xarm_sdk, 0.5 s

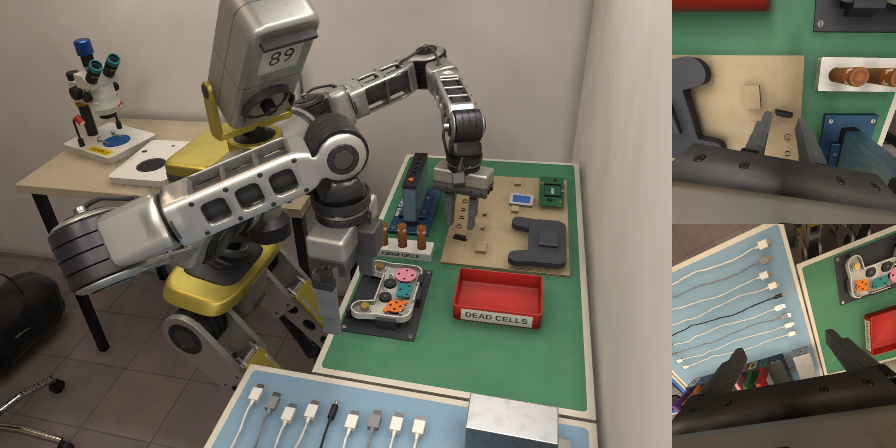R 354 -317 247, 0 0 -100, 0 100 0, 110. L 387 177 52, -1 -7 -100, -99 12 0, 34. Base. Camera 607 -848 738, -37 75 -54, 92 39 -9
right.set_servo_cartesian([353.8, -317.3, 247.2, -180.0, 0.0, 180.0])
right.set_gripper_position(850)
left.set_servo_cartesian([387.0, 176.6, 51.9, -179.9, -4.0, -97.0])
left.set_gripper_position(262)
base.move(0.0, 0.0, 0.0)

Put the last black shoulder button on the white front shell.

right.set_servo_cartesian([353.6, -317.5, 247.0, -180.0, 0.0, 180.0])
left.set_servo_cartesian([387.0, 176.7, 41.4, -180.1, 0.0, -96.9])
